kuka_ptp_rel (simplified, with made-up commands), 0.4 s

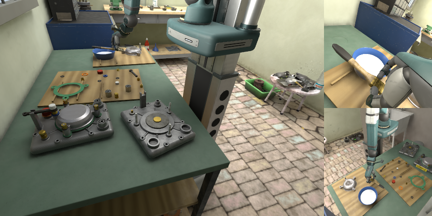R joints 68 51 119 -32 26, 287 -474 885, 30 -2 -95, 3 -100 3, 12, tips 18 26 108, 18 63 108, 6 45 62. Torso joints 747. Base. Camera 558 629 1251, -41 -69 -59, -88 47 6

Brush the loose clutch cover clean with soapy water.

PTP_REL {A1 0.08, A2 5.86, A3 -11.31, A4 -4.47, A5 22.05}
GRIP(0.0)
